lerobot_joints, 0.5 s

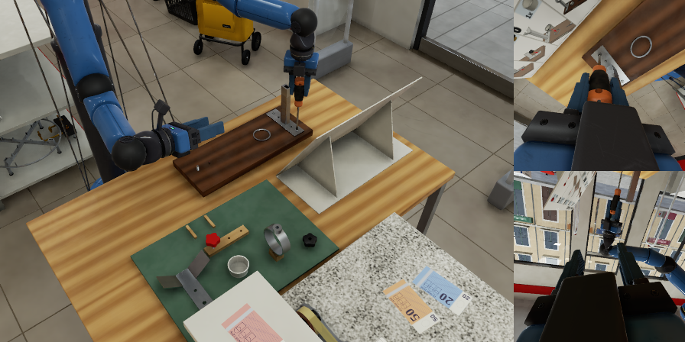R joints 40 22 81 82 -103 80, 558 -340 303, 48 86 -17, -85 40 -35, 56. L joints -18 52 42 1 -93 -62, 677 16 198, 1 -2 -100, -99 -16 -1, 33. Torso joints 817. Base. Camera 1000 -1132 1073, -26 64 -72, 93 37 -1
{"right_j1.pos": 40.4, "right_j2.pos": 21.9, "right_j3.pos": 80.9, "right_j4.pos": 82.4, "right_j5.pos": -103.0, "right_j6.pos": 80.4, "right_grip.pos": 59, "left_j1.pos": -18.3, "left_j2.pos": 51.8, "left_j3.pos": 42.1, "left_j4.pos": 0.7, "left_j5.pos": -93.3, "left_j6.pos": -62.2, "left_grip.pos": 35, "t1.pos": 816.9, "forward.pos": 0.0, "left.pos": 0.0, "turn_left.pos": 0.0}

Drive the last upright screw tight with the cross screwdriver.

{"right_j1.pos": 40.3, "right_j2.pos": 22.0, "right_j3.pos": 80.7, "right_j4.pos": 82.4, "right_j5.pos": -102.9, "right_j6.pos": 80.3, "right_grip.pos": 59, "left_j1.pos": -18.1, "left_j2.pos": 53.6, "left_j3.pos": 38.3, "left_j4.pos": 0.8, "left_j5.pos": -92.0, "left_j6.pos": -127.9, "left_grip.pos": 0, "t1.pos": 816.7, "forward.pos": 0.0, "left.pos": 0.1, "turn_left.pos": 0.0}
